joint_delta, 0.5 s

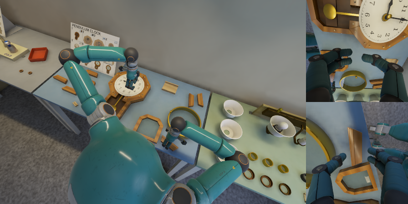R joints 98 41 -66 131 86 -97 -77, 311 -32 63, -1 0 -100, -99 -14 1, 52, tips 0 -35 146, 12 34 147, -12 34 146. L joints 67 114 -26 127 -64 91 67, 353 354 204, 1 0 -100, 91 41 1, 20, tips 0 19 129, 12 -18 131, -12 -18 131. Torso joints 406. Base. Camera -12 -136 907, 43 37 -82, 72 -69 7

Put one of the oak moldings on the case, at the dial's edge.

R480500481496467511492500t500500500i500500500m500500501 L500500499499501499499501t500500501i500500500m500499500 B500500500
